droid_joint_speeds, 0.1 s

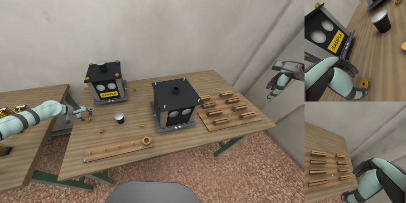R joints 83 106 -66 121 102 -94 103, 440 -421 1123, 0 0 -100, 82 -58 0, 50, tips 13 8 105, 18 70 105, 3 71 105. L joints 42 73 -62 71 125 -35 -36, 519 444 803, 0 0 -100, -86 50 0, 38, tips 13 -14 104, 18 -65 105, 3 -64 105. Torso joints 268. Base. Head 2 42. Camera 127 3 1394, 67 2 -74, 3 -100 0

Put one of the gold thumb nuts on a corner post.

[0.00, -0.01, 0.00, 0.00, 0.00, 0.00, 0.00, 0.37, 0.000, 0.000, 0.000, 0.000, 0.000, 0.000, 0.000, 0.000, 0.000, -0.09, -0.23, 0.08, -0.28, 0.03, -0.01, -0.21, 0.53, 0.000, 0.000, 0.000, 0.000, 0.000, 0.000, 0.000, 0.000, 0.000, 0.000, 0.000, 0.000, 0.00, 0.00, 0.00]
